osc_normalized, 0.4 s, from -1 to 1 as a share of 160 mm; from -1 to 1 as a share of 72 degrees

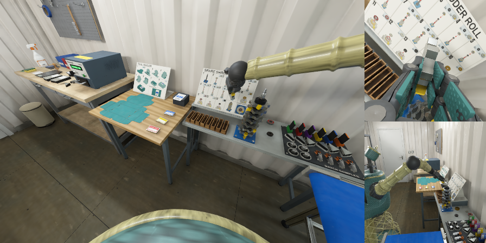R 858 -220 288, 73 -19 -66, 7 -93 35, 18. Base. Camera 135 8 614, 76 8 -65, 11 -99 0

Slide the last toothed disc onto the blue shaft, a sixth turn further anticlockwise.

[-0.049, -0.275, 0.313, -0.213, -0.123, 0.221, 1.00, 0.000, 0.000, 0.000]
